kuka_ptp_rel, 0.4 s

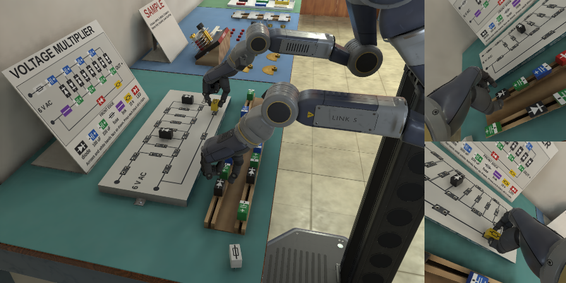R joints -7 -9 -5 105 -9 -59 15, 418 -140 57, 1 1 -100, 100 0 1, 7, tips 15 31 124, 15 61 125, 7 45 63, -10 42 56, -22 42 50. L joints -11 -32 10 120 3 -51 3, 324 211 66, 0 0 -100, -100 0 0, 21, tips 14 -22 124, 15 -72 125, 7 -44 74, -10 -40 66, -21 -39 59. Torso joints 667. Base. Camera 199 811 583, 19 -80 -57, -97 -23 0

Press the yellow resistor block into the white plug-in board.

R: PTP_REL {A1 0.02, A2 -0.26, A3 0.02, A4 -1.62, A5 -0.17, A6 1.86, A7 0.28}
R: GRIP(0.0)
L: GRIP(21.4)
